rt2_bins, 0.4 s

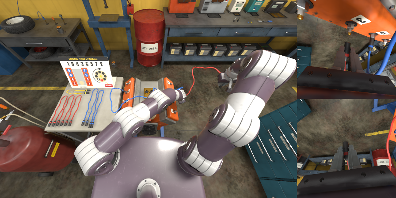R 498 -485 1173, 32 -22 -92, 13 97 -19, 15. L 522 -266 956, 45 -27 -85, 87 35 34, 14. Base. Head 0 57. Camera 14 -4 1743, 54 0 -84, 0 -100 0

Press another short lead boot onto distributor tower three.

0 128 127 128 128 128 128 254 128 128 127 128 128 128 255 128 128 128 128 128
